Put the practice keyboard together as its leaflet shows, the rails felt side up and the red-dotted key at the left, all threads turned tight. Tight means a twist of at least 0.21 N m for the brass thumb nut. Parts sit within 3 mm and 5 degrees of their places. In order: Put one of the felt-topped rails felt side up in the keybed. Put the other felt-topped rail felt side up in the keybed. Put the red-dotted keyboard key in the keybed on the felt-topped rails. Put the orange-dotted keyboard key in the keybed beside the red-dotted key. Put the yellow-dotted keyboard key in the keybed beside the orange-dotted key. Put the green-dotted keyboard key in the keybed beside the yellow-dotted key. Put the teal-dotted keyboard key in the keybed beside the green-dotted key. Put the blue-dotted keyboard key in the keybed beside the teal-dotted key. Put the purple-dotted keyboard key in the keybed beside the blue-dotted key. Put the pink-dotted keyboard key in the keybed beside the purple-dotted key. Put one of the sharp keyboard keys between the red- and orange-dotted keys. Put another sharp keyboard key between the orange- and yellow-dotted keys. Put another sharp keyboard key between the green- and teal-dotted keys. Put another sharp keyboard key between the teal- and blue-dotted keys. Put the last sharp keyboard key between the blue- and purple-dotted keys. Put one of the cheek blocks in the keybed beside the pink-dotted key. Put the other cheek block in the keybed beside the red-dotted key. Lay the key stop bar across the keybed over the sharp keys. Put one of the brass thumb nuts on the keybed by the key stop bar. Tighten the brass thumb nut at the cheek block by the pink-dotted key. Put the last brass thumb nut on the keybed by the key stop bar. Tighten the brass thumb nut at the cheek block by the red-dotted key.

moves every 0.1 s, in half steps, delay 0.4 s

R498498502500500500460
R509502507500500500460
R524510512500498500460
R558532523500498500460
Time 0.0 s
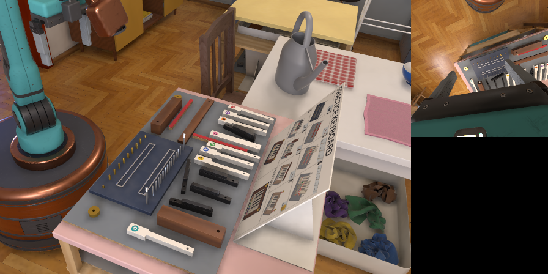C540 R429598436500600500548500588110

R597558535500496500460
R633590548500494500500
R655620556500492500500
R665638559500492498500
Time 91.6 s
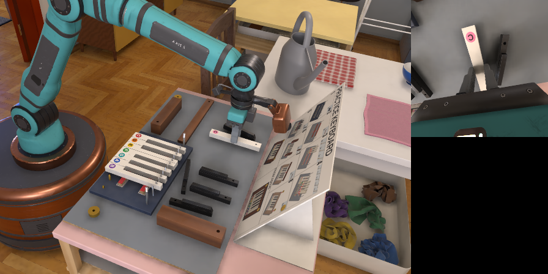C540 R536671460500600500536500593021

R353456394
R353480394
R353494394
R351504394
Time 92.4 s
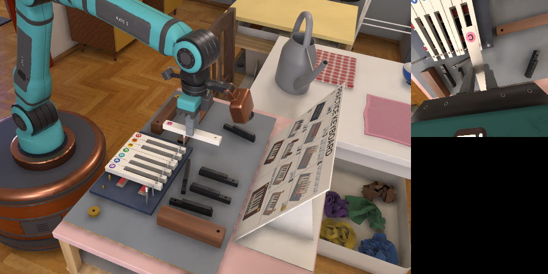C540 R497650432501600500536499593021

R411560437
R445554462
R473538482
R491522495
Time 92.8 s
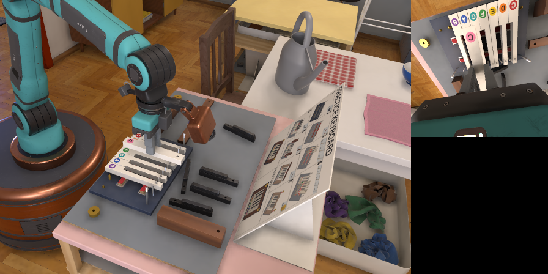C540 R473654415501600501536499593021

hold
R498504502
hold
hold
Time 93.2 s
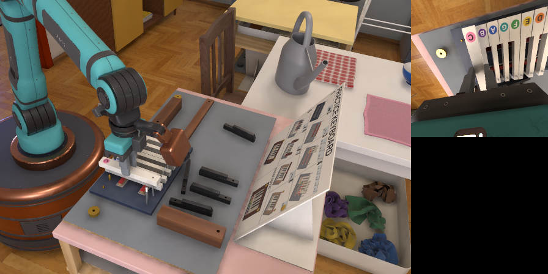C540 R464663408500600500536500593021

hold
hold
hold
R501496504
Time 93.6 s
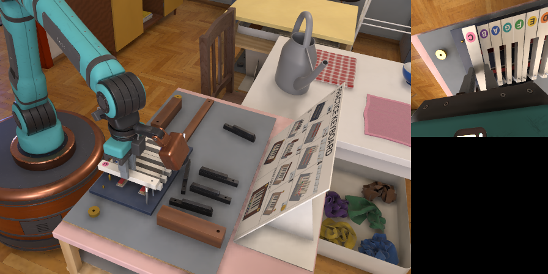C540 R463664408500600500536500593021

hold
hold
R501496504
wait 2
R500498502
R500500502
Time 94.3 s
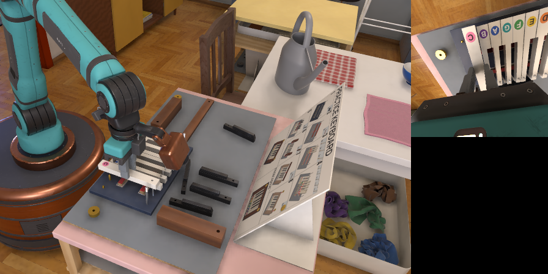C540 R464664408500600500536500593021

R500504502
R498506502
R498508502
R498508500
R500510502
R500510502
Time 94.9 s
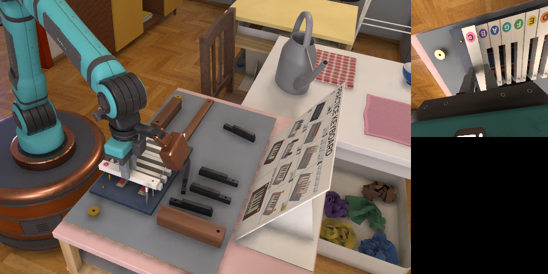C540 R464665408500600500536500593021

R500510502
R498510502
R499510504
R499510504
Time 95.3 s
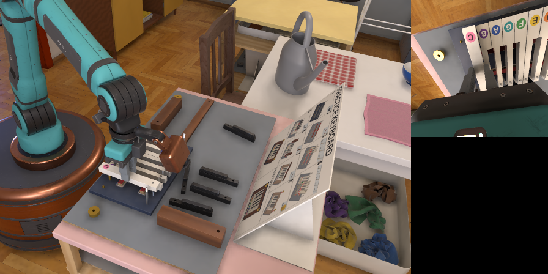C540 R464667408500600500536500593021

R501506504
R500502502
hold
R498498502
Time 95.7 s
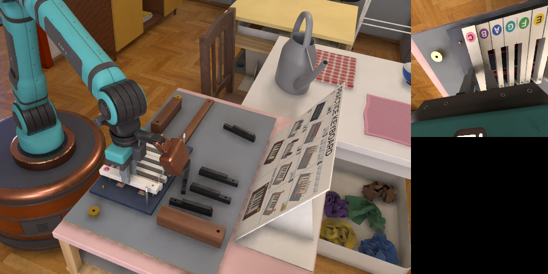C540 R464669408500600500536500593021

hold
hold
R500496502500500500510
R500496502500500500506
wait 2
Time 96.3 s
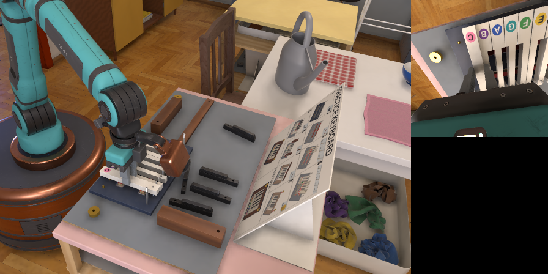C540 R464670408500600500536500593021

hold
R498496502
R500490502
R507480503
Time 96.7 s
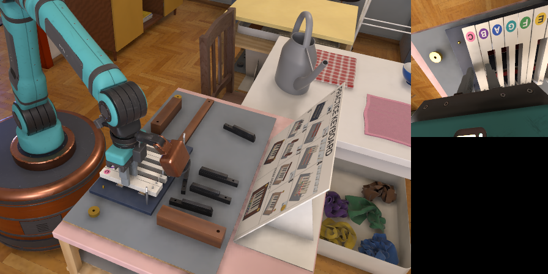C540 R464670408500600500536500593027

R527462502
R561442502
R601438500
R640450500
R664474500
R678494500
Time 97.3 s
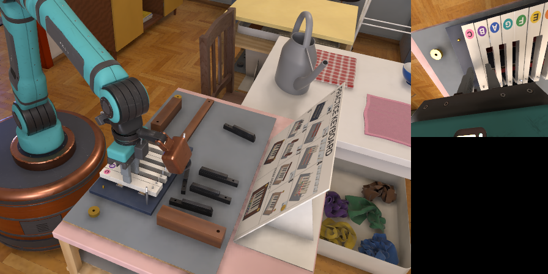C540 R468665408500600500536500593027

R668508501
R648518501
R609524501
R569530501
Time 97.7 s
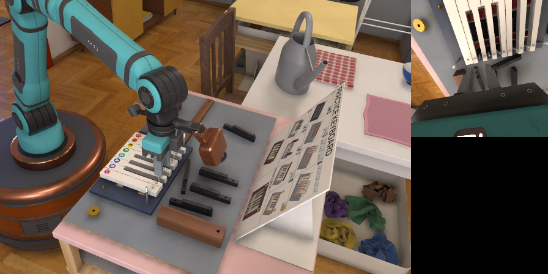C540 R492659407500600500536500593027

R533528501
R512522502
R503512504
hold
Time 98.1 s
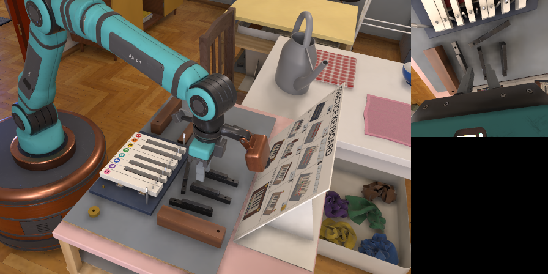C540 R514664407499600500536500593027

hold
hold
R500510502500500500492
R500522502
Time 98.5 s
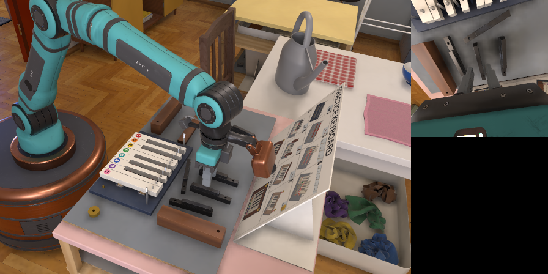C540 R515666407500600500536500593027

R500534502500502500500
R498538502
R498534502
R498528502
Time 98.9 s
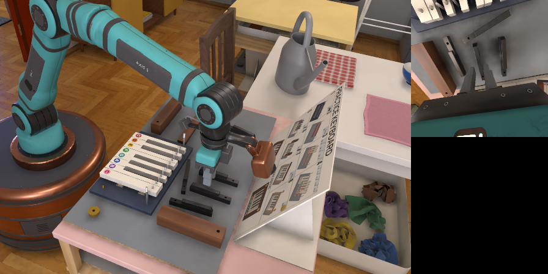C540 R515668407500600500536500593019

R498520502
R498514502
hold
hold
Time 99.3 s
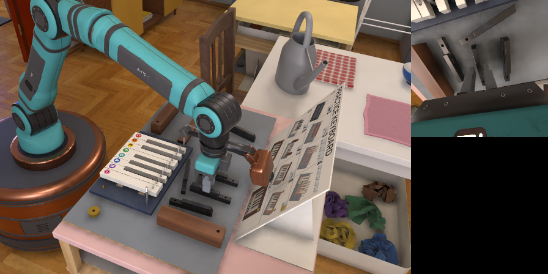C540 R515674407500600500537500593019

R500498502
hold
hold
R498498502500500500481
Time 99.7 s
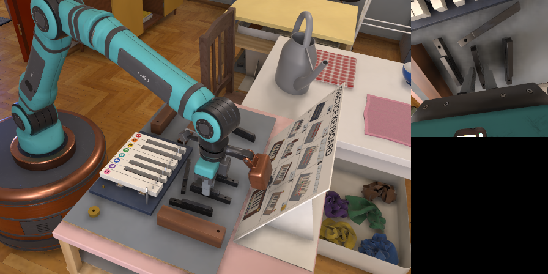C540 R515676407500600500537500593019

hold
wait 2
R498490500
R498476500
R498448502
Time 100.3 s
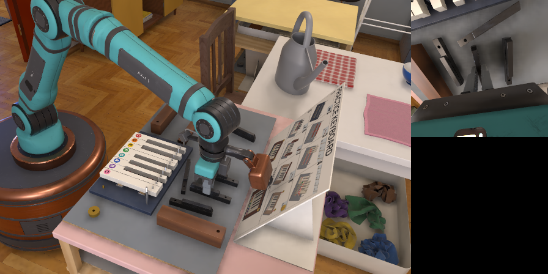C540 R515676407500600500537500593009

R495414507
R483400521
R460408543
R433432574
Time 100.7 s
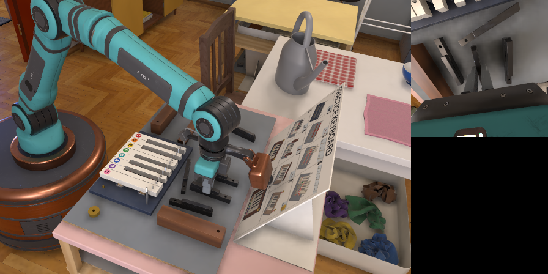C540 R515673407500600500537500593009

R407456600
R389474619500498500500
R381494628
R388508621
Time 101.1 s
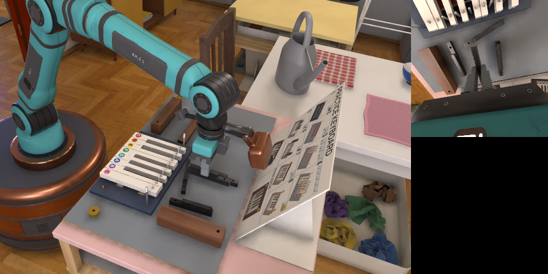C540 R510659413500600500537500593009

R403516605
R429520576
R455524548
R477524524
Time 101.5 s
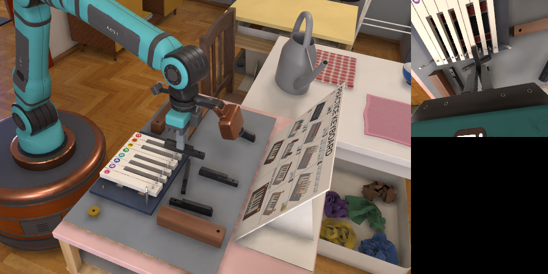C540 R491657432500600500536500593009

R491518509
R496510503
hold
hold
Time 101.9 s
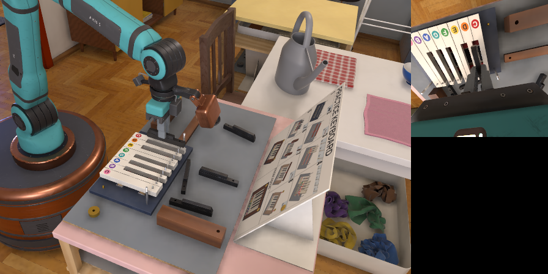C540 R482661443500600500536500593009

hold
hold
hold
hold
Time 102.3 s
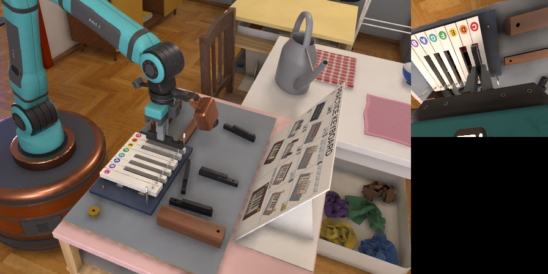C540 R482662443500600500536500593009

R500500500
R500502500
R500506500
R500508500
R500510502
R498510502
R498512502
R498510500
R498510500
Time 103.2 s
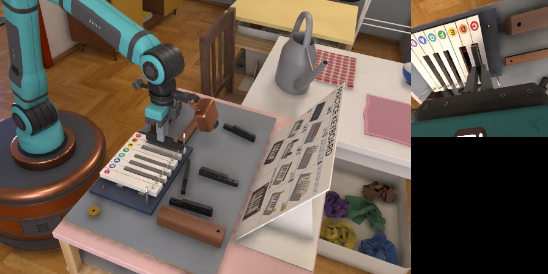C540 R482664442500600500536500593009

R498510500
R498510502
R500510502
R500510502
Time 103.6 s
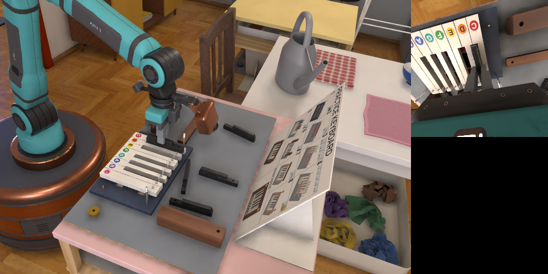C540 R482666442500600500536500593009

R498508500
R498506500
hold
R498498502
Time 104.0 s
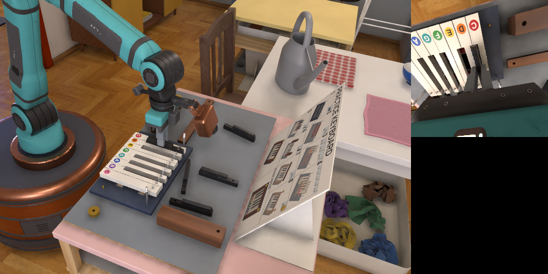C540 R482669443500600500536500593009

hold
hold
hold
R500498502500500500510
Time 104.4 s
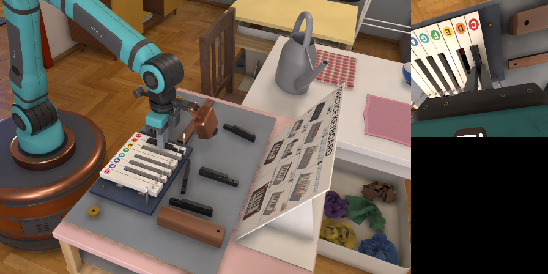C540 R482670442500600500536500593009

hold
hold
R498496500
hold
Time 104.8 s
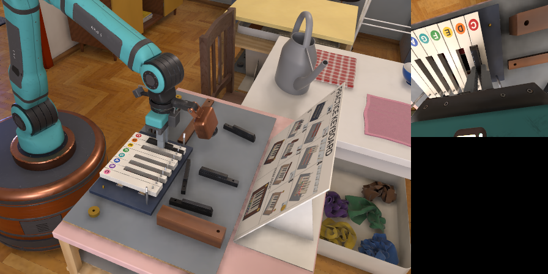C540 R482669443500600500536500593020

hold
R498494502
R498488502
R498478502
R500474500
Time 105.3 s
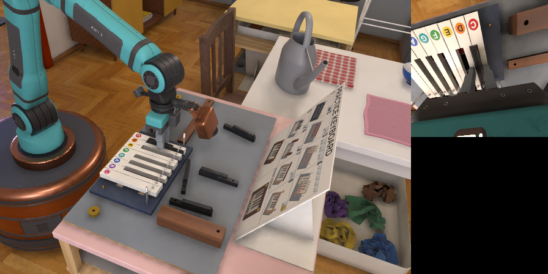C540 R482669442500600500536500593019

R504474497
R522478488
R547480476
R584480458
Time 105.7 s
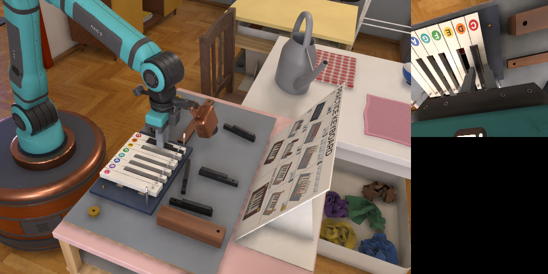C540 R482667443500600500536500593019

R616482441
R639490429
R646502426
R631512434
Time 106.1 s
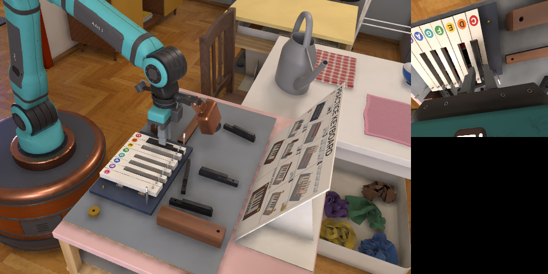C540 R488663439500600500536500593019

R607518446
R570524467
R538526482
R515524494
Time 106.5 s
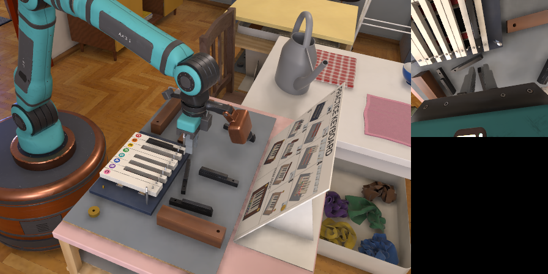C540 R509663428500600501536500593019

R504516497
R500508500
hold
hold
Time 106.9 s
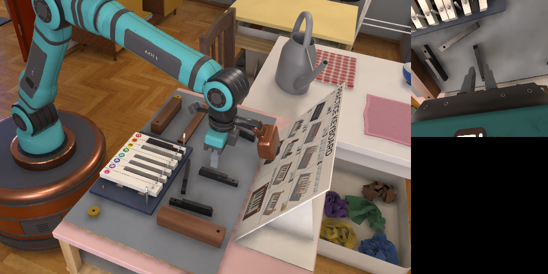C540 R521667423499600501536500593019

hold
R498506502
R498516502
R498528502
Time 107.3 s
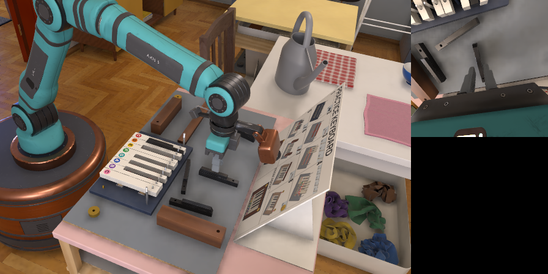C540 R521669422500600500536500593019

R498532502
R498528502
R500520502
R498510502
hold
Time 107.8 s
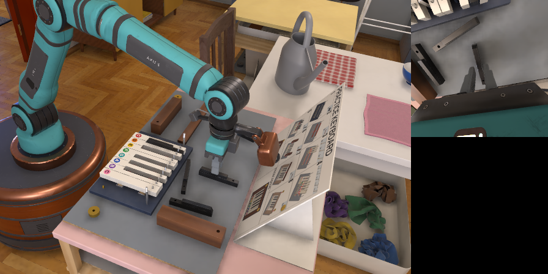C540 R521673422500600500536500593019

hold
hold
hold
R500498500498500500481
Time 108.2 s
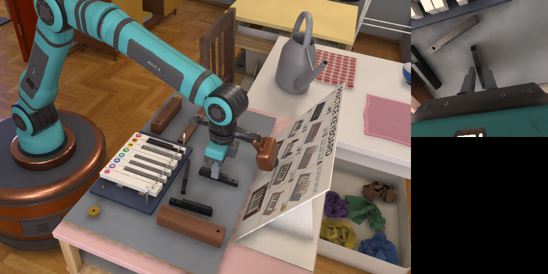C540 R521676423500600500536500593019

hold
hold
hold
R498490502
R496476503
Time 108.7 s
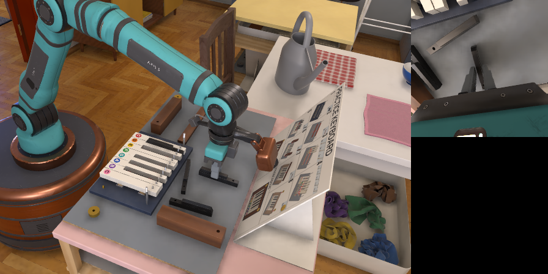C540 R521676422500600500536500593009

R485448506
R463416512
R427398524
R388400536
R358428547
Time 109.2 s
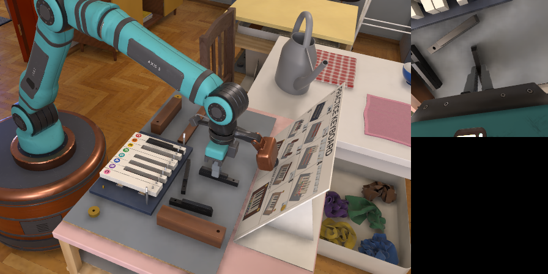C540 R521674423500600500536500593009

R342464554
R348494551
R369512543
R404520532
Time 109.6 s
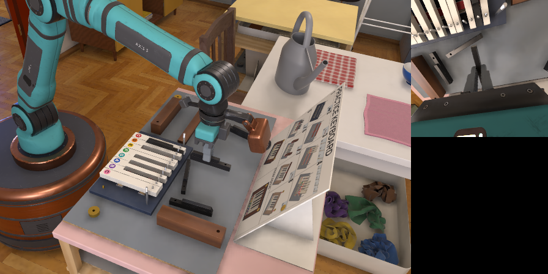C540 R509659426500600499536500593009

R440524520
R471522511
R489516506
R496510503
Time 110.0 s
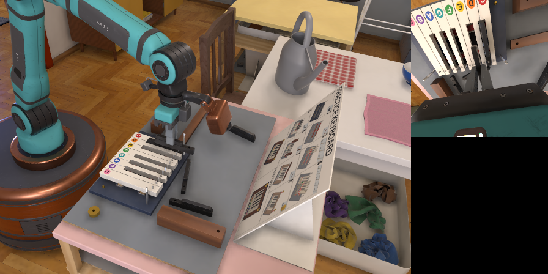C540 R485658434500600499536500593009

hold
hold
hold
hold
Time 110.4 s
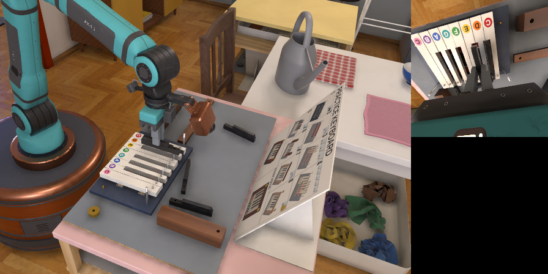C540 R479662436500600500536500593009

hold
R500498502
R500502502
R500506502
R498510502
R498510500
R498510500
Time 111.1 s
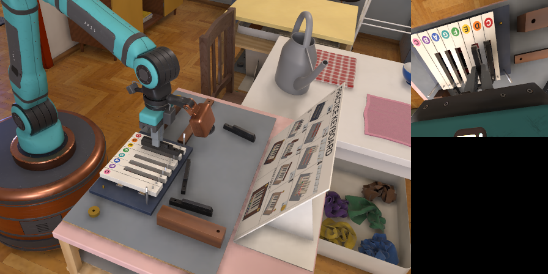C540 R479663436500600500536500593009

R498510500
R498510502
R498510502
R498512502
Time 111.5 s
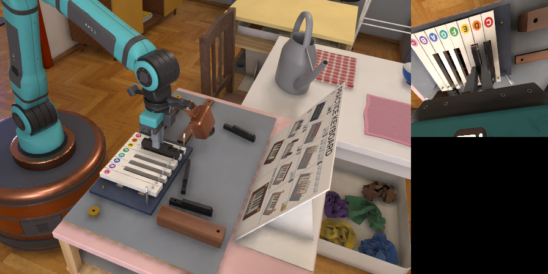C540 R479665436500600500536500593009

R498512502
R500512502
R500510502
R500508502
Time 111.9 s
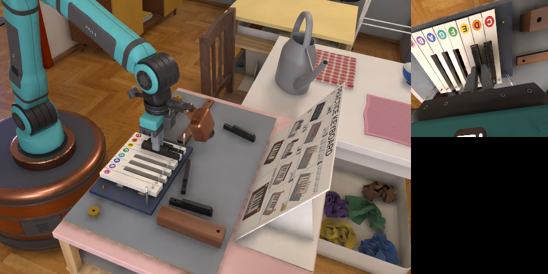C540 R479667436500600500536500593009

hold
hold
hold
hold
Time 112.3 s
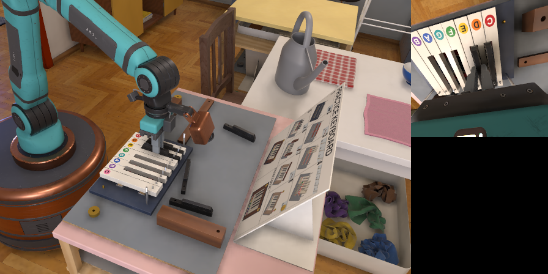C540 R479669436500600500537501593009

R498498500502500500510
hold
R498496500
hold
hold
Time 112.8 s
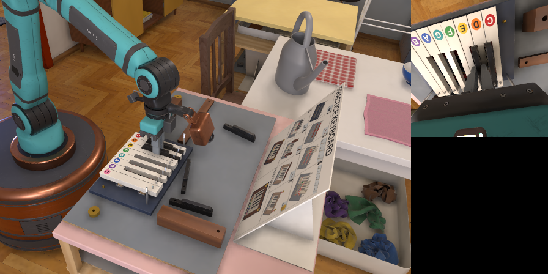C540 R479670436500600500537500593019

hold
R498494502
R498484502
R498476502
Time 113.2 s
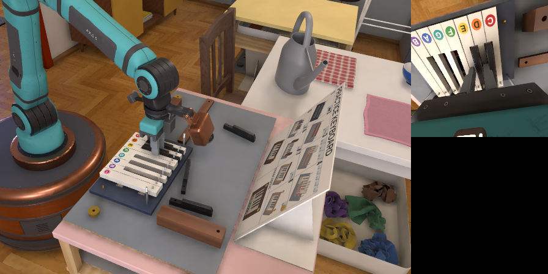C540 R479669436500600500537500593019

R500472502
R502476500498504500500
R509482494498518500500
R520486489500536500500
R535488480500562500500
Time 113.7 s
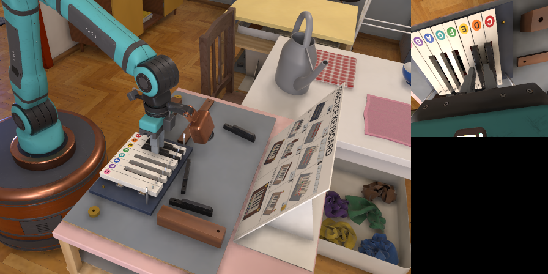C540 R479667436500600500537500593019

R548490472500584500500
R557492465500604500500
R563494462500612500500
R565500461500614500500
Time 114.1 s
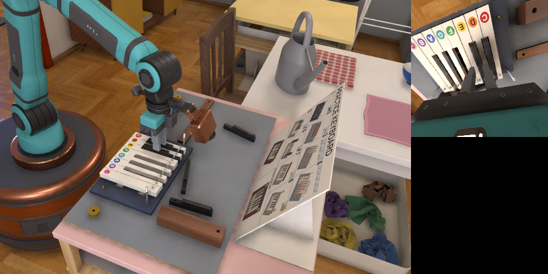C540 R482664434500600500552500586019

R561504464498608500500
R550506470498592500500
R537510478498570500500
R522518486500544500500
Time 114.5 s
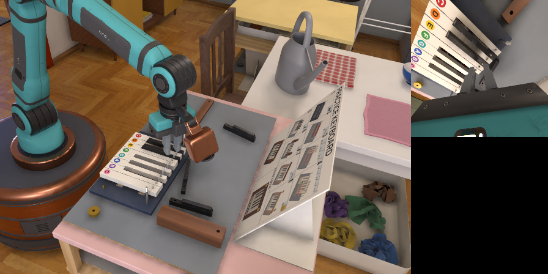C540 R494664427500600501595500532019

R513524494500522500500
R504522499
R500514500
R498506502
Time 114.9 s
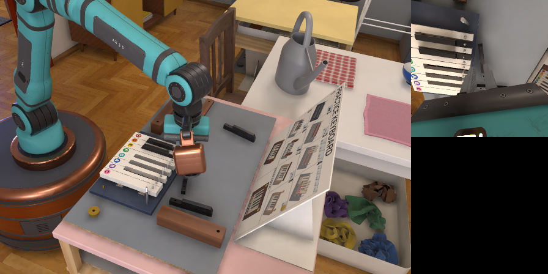C540 R500666423500600500600500493019

hold
hold
hold
R500506500
